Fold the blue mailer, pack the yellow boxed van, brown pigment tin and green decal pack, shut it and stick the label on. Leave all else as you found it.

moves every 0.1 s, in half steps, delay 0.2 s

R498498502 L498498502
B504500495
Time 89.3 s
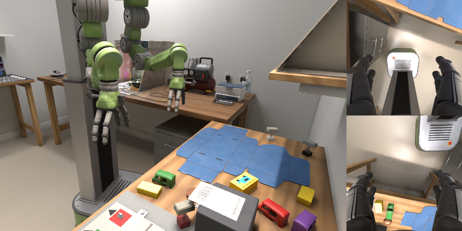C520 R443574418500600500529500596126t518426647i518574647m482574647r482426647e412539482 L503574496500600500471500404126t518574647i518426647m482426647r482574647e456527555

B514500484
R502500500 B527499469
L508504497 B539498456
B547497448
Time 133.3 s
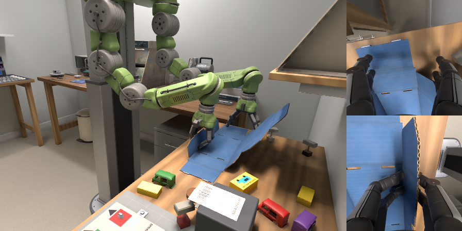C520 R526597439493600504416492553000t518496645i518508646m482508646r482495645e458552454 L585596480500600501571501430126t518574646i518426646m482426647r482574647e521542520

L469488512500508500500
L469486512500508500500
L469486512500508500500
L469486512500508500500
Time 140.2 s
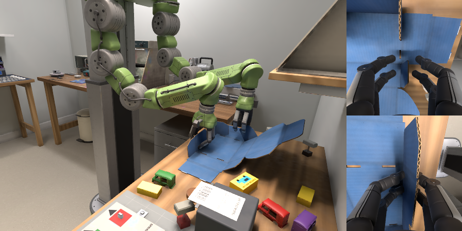C520 R527597439493600504416492553000t519496645i518508646m482507645r482494645e458552454 L576587460500600500557500582037t518528647i518475647m482475647r482525647e520538512

Lt500495499i500506498m500506498r500494498
Lt500489497i500512496m500513496r500487495
Lm500511498r500488497
Lm500510498r500490498
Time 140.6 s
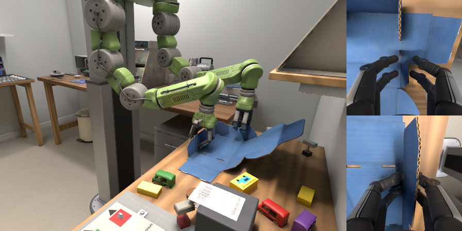C520 R527597439493600504416492553000t519496645i518508646m482507645r482494645e458552454 L576587460500600500557500582027t518523646i518480646m482480645r482520646e520539512

Lm500509498r500491498
Lm500510497r500490498
Lm500510497
Lm500511497r500489497
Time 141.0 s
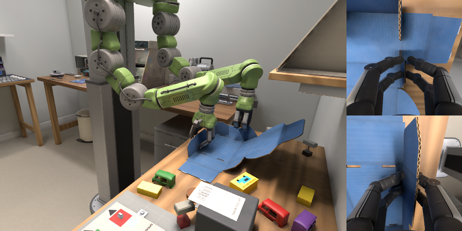C520 R527597439493600504416492553000t519496645i518508646m482507645r482494645e458552454 L576587460500600500557500582005t518513643i518492642m482492643r482508643e520539512

Lm500512495r500487494
Lr500486493
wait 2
L492502501
L484504503
L480506503
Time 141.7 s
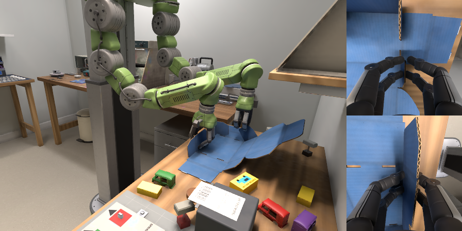C520 R527597439493600504416492553000t519496645i518508646m482507645r482494645e458552454 L576586460500600500557500582004t518513643i518492642m482493644r482507644e520538512

L478506504
L478508502
L480510501
L484512505
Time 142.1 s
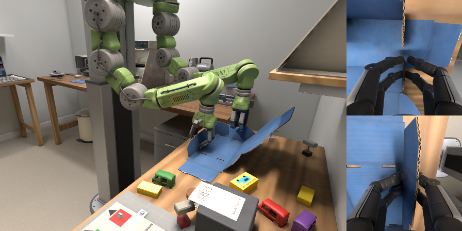C520 R527597439493600504416492553000t519496645i518508646m482507645r482494645e458552454 L572587461501600500557500582004t518513643i518492642m482493644r482506644e517540513

L485512509
L487512509
L486514507
L488516507
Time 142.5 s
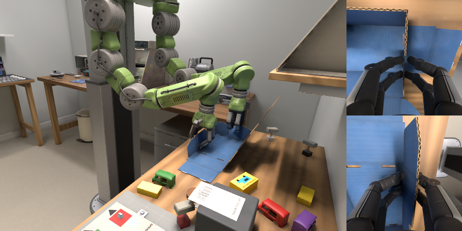C520 R527597439493600504416492553000t519496645i518508646m482507645r482494645e458552454 L568589463501600500557499582004t518513643i518492642m482492644r482506644e515542515

L488516507
L488518507
L490516505
L494512504
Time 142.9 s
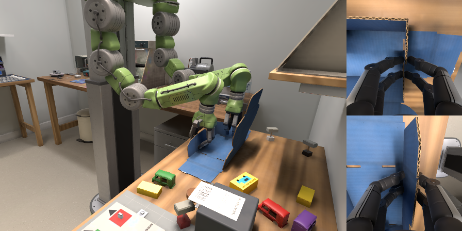C520 R527597439493600504416492553000t519496645i518508646m482507645r482494645e458552454 L566592464501600500557500582004t518513643i518492642m482492644r482506643e513544517

hold
hold
hold
Lt500487500i500508499
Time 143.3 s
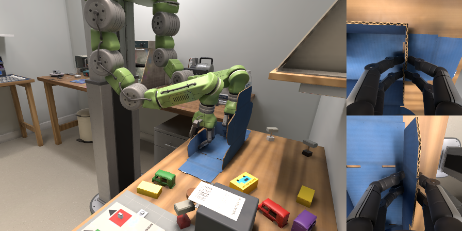C520 R527597439493600504416492553000t519496645i518508646m482507645r482494645e458552454 L565593465501600500557500582004t518513643i518492642m482492644r482506643e511545518

Lr500486493
Lt500486499i500509499
Lt500483495
Lt500481492i500512495
Li500514493
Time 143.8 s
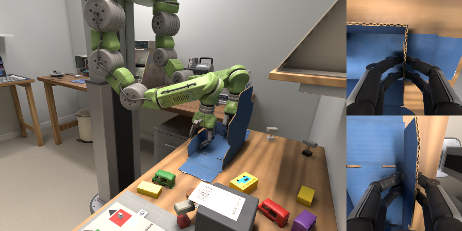C520 R527597439493600504416492553000t519496645i518508646m482506645r482494645e458552454 L565593465501600500557500582000t518506645i518492644m482492644r482506643e511545518

Li500517492
hold
hold
R496512498502504504500t500513493i500479489m500480490r500519490 L498508500
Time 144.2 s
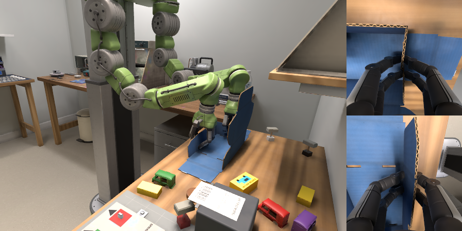C520 R527597439493600505416492553000t519496645i518508646m482506645r482494645e458552454 L565593465501600500557500582000t518502646i518489645m482492644r482506643e512545518

R500506494504508506500t500499500i500499500m500499500r500501500 L498514500
R500502494500506500500i500501500m500501500r500499500 L498516500
R498494496496502494500t500499500i500501500r500498500 L498518500
R496472498493500492500t500499500i500501500m500500499r500498500 L498522500
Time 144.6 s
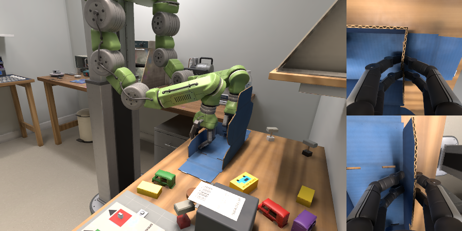C520 R527597438491599507418489556000t518494646i518509647m482509646r482494645e460551453 L565593465501600500557500582000t518502646i518489645m482492644r482506643e511545518

R496448500493500492500t500498499i500502499m500501499r500498499 L498524502
R498436502495500492500t500490500i500508500m500508500r500491501 L496524504
R498438498496500494500t500483500i500513500m500514501r500486501 L496524504
R493448480498500496500t500480500i500517500m500518500r500482501 L496524504
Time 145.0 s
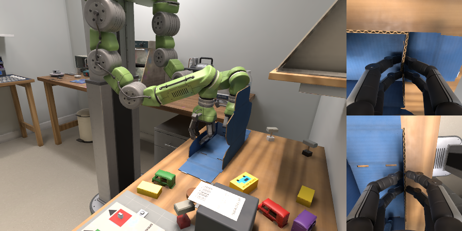C520 R527589438497600502418496557004t518491646i518511646m482510646r482490645e457550454 L566595464501600500557500582000t518502646i518489645m482492644r482505642e512545518

R487460457498500498500t500482500i500518500m500519500r500481500
R477476431t500484500i500519500m500519500r500480500
R472492414t500484500i500519500m500519500r500481500
R469498406t500483500i500519500m500519500r500481500
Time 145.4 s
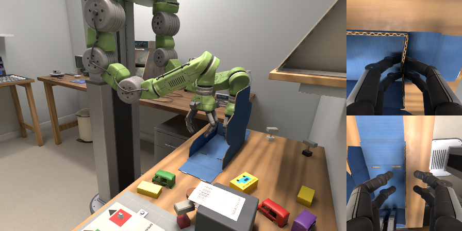C520 R524579432500600500418500557047t518468646i518531647m482531646r482470646e456545453 L566595464501600499557500582000t518502645i518489645m482492644r482505642e512546518

R471500410t500483501i500518500m500519500r500481500
R478508415498498500500t500485501i500518500m500518500r500481500
R488518423498496500500t500483500i500518500m500518500r500482500
R502530438498492500500t500482500i500518500m500517500r500483500
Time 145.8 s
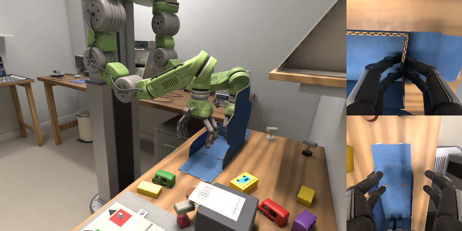C520 R517578412500600501418500557092t518446647i518554647m482554647r482446647e455542448 L566595464501600499557500582000t518502645i518489645m482492644r482505642e512546518

R513540451498490500500t500488500
R517544459498490500500
R519542465498488498500t500499500r500499500
R523536486500482498500
